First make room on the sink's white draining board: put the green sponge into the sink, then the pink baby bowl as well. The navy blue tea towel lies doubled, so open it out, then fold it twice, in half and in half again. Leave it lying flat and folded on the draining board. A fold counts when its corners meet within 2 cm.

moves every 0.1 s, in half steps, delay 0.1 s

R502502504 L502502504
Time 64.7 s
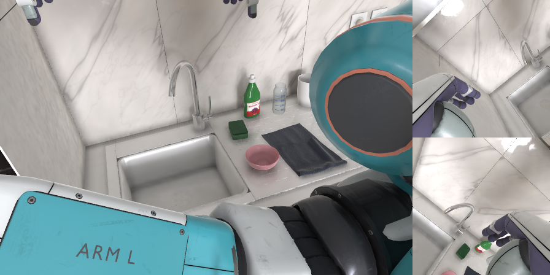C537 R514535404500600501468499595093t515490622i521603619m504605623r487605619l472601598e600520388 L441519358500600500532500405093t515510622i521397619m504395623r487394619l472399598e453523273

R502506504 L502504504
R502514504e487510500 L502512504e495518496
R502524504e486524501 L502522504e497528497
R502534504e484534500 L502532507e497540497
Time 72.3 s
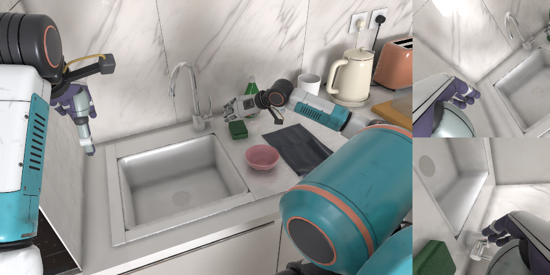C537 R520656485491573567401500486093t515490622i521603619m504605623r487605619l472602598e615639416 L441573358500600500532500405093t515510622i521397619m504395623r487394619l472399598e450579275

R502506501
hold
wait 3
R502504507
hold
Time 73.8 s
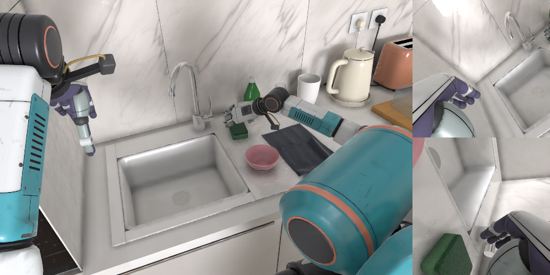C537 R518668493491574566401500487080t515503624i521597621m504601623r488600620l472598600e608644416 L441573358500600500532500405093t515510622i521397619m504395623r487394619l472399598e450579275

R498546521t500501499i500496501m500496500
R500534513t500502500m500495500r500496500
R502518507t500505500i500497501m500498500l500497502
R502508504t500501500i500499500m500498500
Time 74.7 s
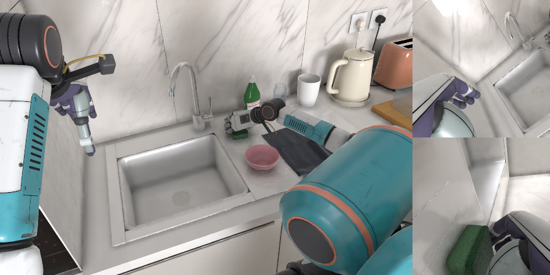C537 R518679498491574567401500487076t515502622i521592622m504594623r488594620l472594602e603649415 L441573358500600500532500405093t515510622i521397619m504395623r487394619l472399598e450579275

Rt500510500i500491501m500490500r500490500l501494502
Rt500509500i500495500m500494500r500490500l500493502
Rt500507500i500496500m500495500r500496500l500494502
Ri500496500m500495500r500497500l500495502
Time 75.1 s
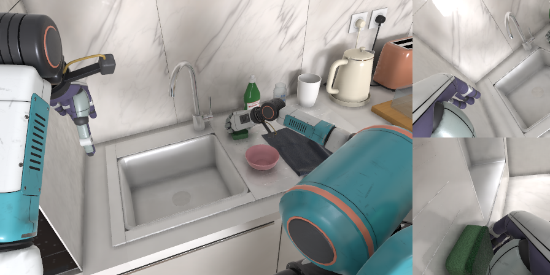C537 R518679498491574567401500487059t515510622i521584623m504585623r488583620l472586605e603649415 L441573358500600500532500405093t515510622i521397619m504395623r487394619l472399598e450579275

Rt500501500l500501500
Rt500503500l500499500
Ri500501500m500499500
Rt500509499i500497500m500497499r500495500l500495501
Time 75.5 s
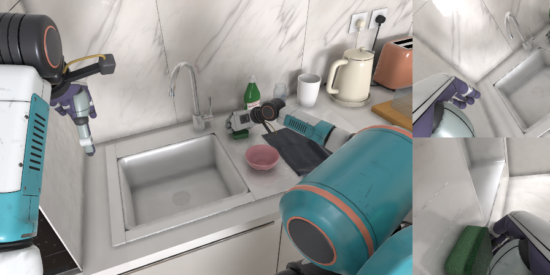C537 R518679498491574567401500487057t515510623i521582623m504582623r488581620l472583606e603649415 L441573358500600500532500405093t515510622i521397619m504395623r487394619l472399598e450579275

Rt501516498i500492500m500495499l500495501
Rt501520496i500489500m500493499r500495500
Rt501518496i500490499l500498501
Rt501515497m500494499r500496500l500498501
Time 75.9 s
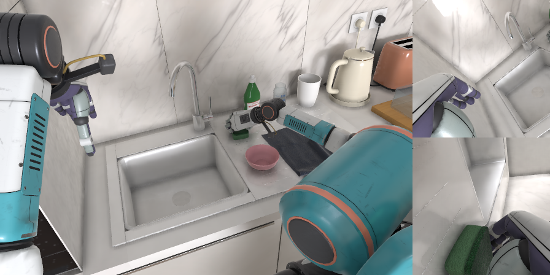C537 R518679498491574567401500487044t516519621i521578623m504579623r488577620l472578607e603649415 L441573358500600500532500405093t515510622i521397619m504395623r487394619l472399598e450579275

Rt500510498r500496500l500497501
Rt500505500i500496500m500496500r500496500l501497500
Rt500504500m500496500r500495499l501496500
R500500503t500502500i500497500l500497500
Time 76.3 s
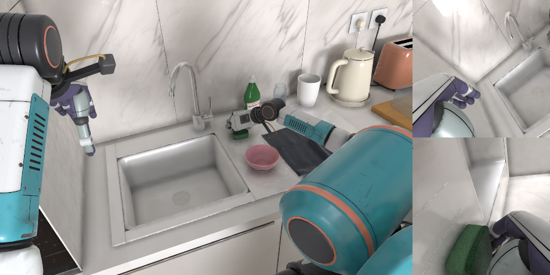C537 R518679498491574567401500487042t516520622i521576623m504577623r488574620l473574608e603649415 L441573358500600500532500405093t515510622i521397619m504395623r487394619l472399598e450579275

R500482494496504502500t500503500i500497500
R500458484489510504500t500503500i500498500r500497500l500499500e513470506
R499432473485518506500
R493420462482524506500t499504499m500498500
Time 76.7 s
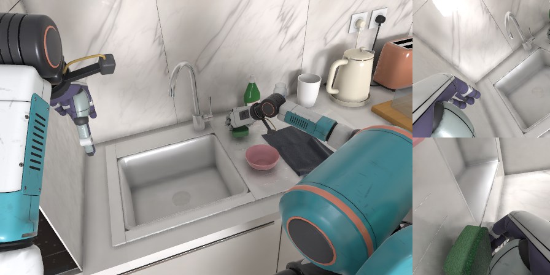C537 R518673495493577563400498492046t516515623i521577623m504576623r487572620l472572608e605646416 L441573358500600500532500405093t515510622i521397619m504395623r487394619l472399598e450579275

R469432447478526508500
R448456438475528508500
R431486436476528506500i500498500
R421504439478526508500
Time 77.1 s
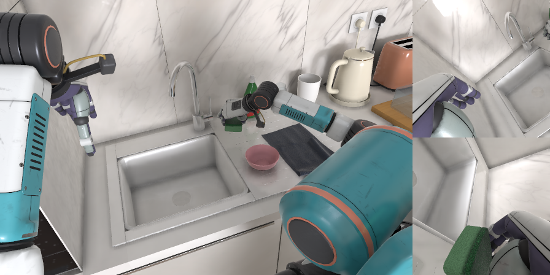C537 R509660482500586551401493513048t515514622i521577623m504576623r487571620l473572608e604638417 L441573358500600500532500405093t515510622i521397619m504395623r487394619l472399598e451579275

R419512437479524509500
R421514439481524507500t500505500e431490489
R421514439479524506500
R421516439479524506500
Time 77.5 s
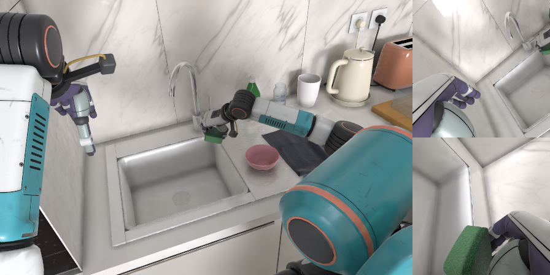C537 R492662467504593537406491533048t515513623i521578623m504576623r487571620l473572608e590637415 L441572358500600500532500405093t515510622i521397619m504395623r487394619l472399598e451579275

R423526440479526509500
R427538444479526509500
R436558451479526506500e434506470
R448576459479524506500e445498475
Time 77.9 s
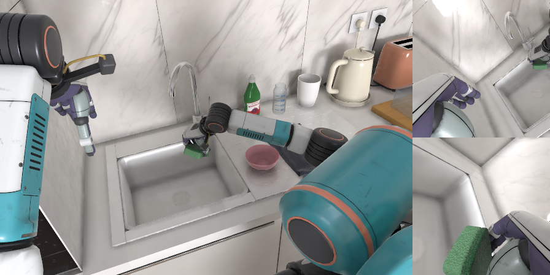C537 R475668453504598520415493552049t516513623i521578623m504576623r487571620l473572608e575638410 L441573358500600500532500405093t515510622i521397619m504395623r487394619l472399598e450579275

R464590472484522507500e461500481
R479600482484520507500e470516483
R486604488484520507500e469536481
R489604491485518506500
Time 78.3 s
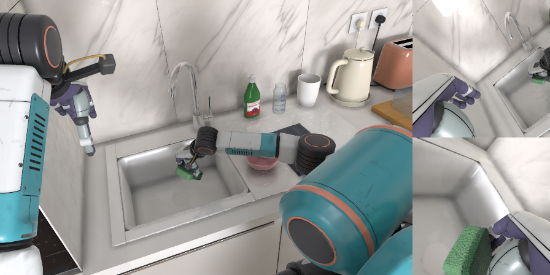C537 R467689447502600507425497566049t516513623i521578623m504576623r487571620l473572608e566639406 L441573358500600501532500405093t515510622i521397619m504395623r487394619l472399598e450579275

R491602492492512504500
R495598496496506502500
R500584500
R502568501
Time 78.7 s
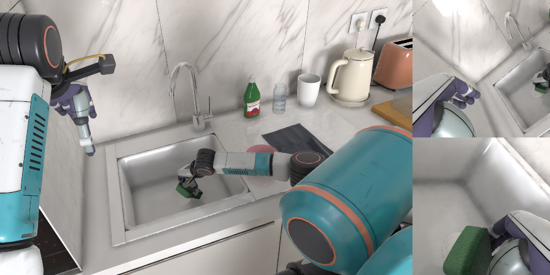C537 R465710445500600500431500572049t516513623i521578623m504576623r487571620l473572608e561651401 L441573358500600500532500405093t515510622i521397619m504395623r487394619l472399598e451579275

R502550501
R502534501
R503520503
Rt499506499
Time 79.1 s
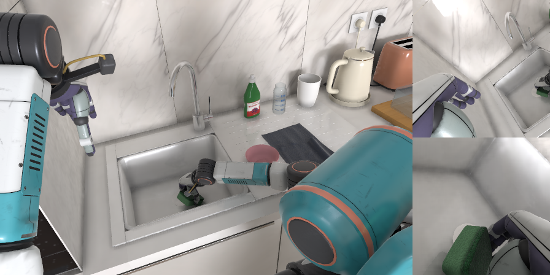C537 R465719444500600501430500572049t516513623i521578623m504576623r487571620l473572608e559656398 L441573357500600501532500405093t515510622i521397619m504395623r487394619l472399598e451579275

hold
hold
Rt499504500i500499500m500499500r500501500l500502500
Rt499497500i500507500m500507500r500510501l499510499
Rt499489500i500514499m500516500r500519500l500517497
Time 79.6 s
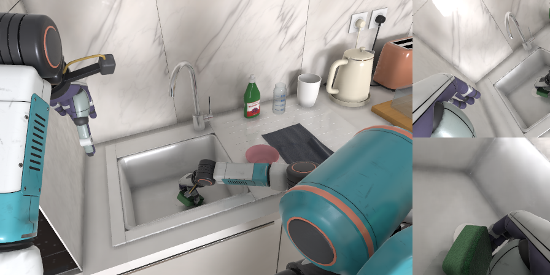C537 R465719444500600501430499572050t516513623i521578623m504577623r487573620l472573608e559657398 L441573358500600500532500405093t515510622i521397619m504395623r487394619l472399598e450579275

Rt499488499i500515498m500517499r500519500l500519495
Rt499490499i499511498m500512499r500517498l500513496
Rt500496499i500505499r500507499
Rt500499500i500501500m500501500
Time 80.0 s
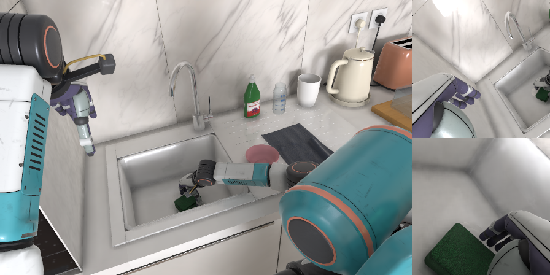C537 R465720445500600501430500572080t515500622i521595621m504595623r487596619l472593603e559657398 L441573358500600500532500405093t515510622i521397619m504395623r487394619l472399598e450579275

hold
Rr500499500
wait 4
R500478503 L505508504t500499500r500501500
R500450503e504468514 L508516506i500501501m500502500r500502500l500501501
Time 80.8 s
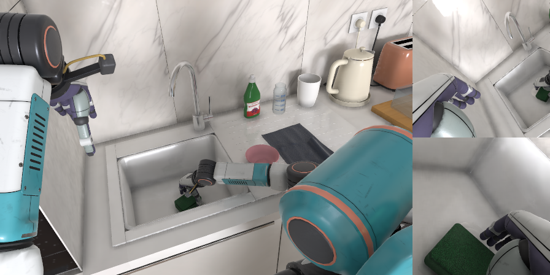C537 R465719445500600501430500572080t515500622i521595621m504595623r487595619l472594602e559657398 L441573358500600500532500405093t515510622i521397619m504395623r487394619l472399598e451579275

R502422501e509454521 L509522508500502500500t500495501i500502501
R503406500e510450519 L509526511t500499500i500501500m500501500r500501500
R504398501e509446518 L512530513500502500500t500498500i500501500m500501500r500502500l500501501
R504396501497500500500 L515536513500504500500t500489502i500505502m500504501r500504500l500503501
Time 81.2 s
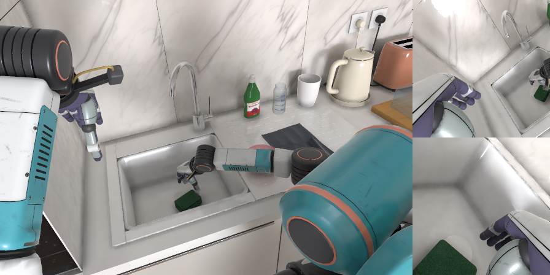C537 R465701445500600501431499572080t515500622i521595621m504595623r487595619l472594602e562648402 L443578359500600501531500405093t515507622i521398620m504397623r488397619l472400599e449581274

R507396501 L517540511500504500500t500500499i500501500m500501500r500501500l500501500
R510396498 L518542513500504500500t500499499i500501500m500504500r500503500l500501501
R516396500500500500500e511428509 L517542514t500501499i500502501r500503500
R524400502e515422510 L517542514500504500500t500497500m500504500r500505500
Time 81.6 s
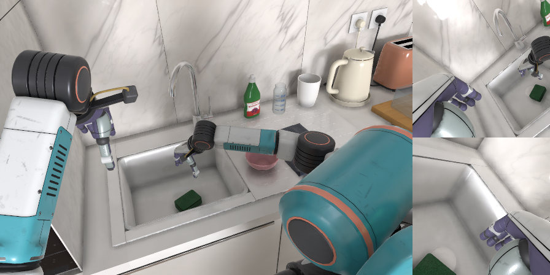C537 R467677444500600500431500572080t515500622i521595621m504595623r487595619l472594602e565637406 L446586361500600501528501404088t515504622i521401620m504400623r488400620l472401600e446586273

R541408504 L517542514t500497500i500501500m500504500l500501501
R560422506 L517542514500504500500t500496500i500503501m500504500r500503500l500503502
R582442512 L518542515i500504501m500504500r500502500l500504502
R596464516 L518542515498504499500t500496500i500505501m500504500r500504500l501504502
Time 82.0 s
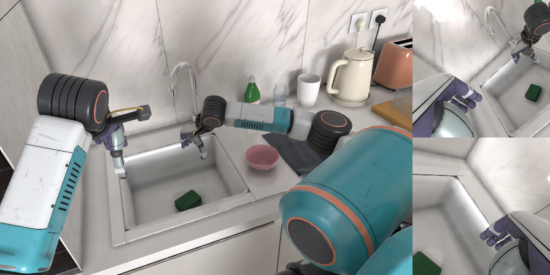C537 R477658444500600501431499572080t515500622i521595621m504595623r487595619l472594602e574624410 L449596363500600501525501403080t515500622i521404621m504405623r488405620l471404601e443591273

R605484518e594492525 L517542514t500498500i500501500m500501500l501504502
R607496519e594496519 L517542514500504500500t500487500i500506501m500503500r500504500l500504502
R607500519e595500512 L518542513t500501500i500504501m500501500r500501500l500501500
R608500518e591504506 L517542514499504502500t499500500i500505501m500504500r500503500l500502501
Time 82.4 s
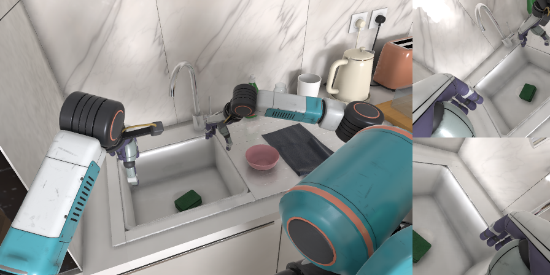C537 R500654448500600501431499572080t515500622i521595621m504595623r487595619l472594602e596622416 L453605366500600500522500403068t515492622i521409622m504408623r488409620l472409604e441596273

R608500518e595504499 L517542514t500501500i500504501m500501500r500503500l500503501
R607504519e592506494 L517544514500504500500t500489500i500508501m500503500r500505500l500504501
R607506519498502499500e588506488 L517542514t500501500i500501500m500501500r500501500l500501500
R605512518498504499500e584508484 L517540514500504500500t500500499i500501500m500504500r500503500l500501500
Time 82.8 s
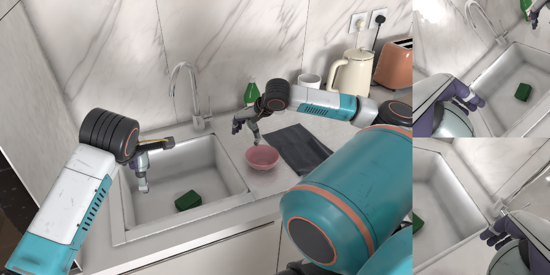C537 R524653451499600500431499572080t515500622i521595621m504595623r487595619l472594602e619623416 L456614368500600500520500402060t515489622i521417623m504411623r488413620l472413605e438599274

R605514518498506499500 L515538513t500500499m500505500r500503500l500499500
R607518519498510499500 L514536512500502500500m500505500r500504500
R604520520500510500500 L514530512500502500500t500497500i500501500m500504500
R604522520500510500500 L512528510500502500500t500497501m500503500r500502500l500503501
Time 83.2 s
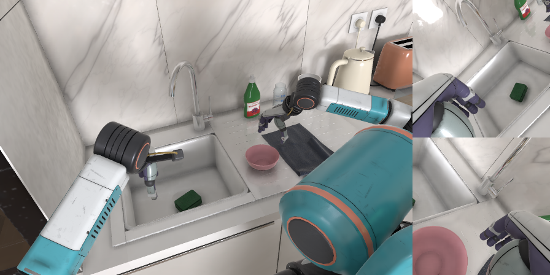C537 R547656455500600500435500576080t515500622i521595621m504595623r487595619l472594602e638626411 L459622370500600500518500402058t515489622i521416623m504416623r488416620l472412605e437603275

R604522520498510499500e571504463 L511524509500502500500i500501500l500504501
R598524517498510499500 L508522509t500497500m500502500r500502500l500504501
R585520514500510500500 L508520509500502500500i500501500l501503501
R571518512500508500500 L508516509l500501500
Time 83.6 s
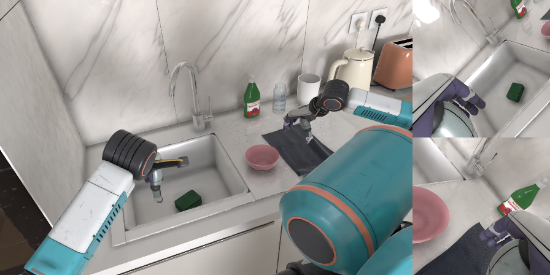C537 R569660458500600500441500581080t515500622i521595621m504595623r487595619l472594602e655629402 L461627371500600500516500401053t515486622i521417623m504419623r488418620l472416606e436605276

R552512513 L506512508l500501500
R536510510498504499500 L506510505i500501500l500501500
R519508505
hold
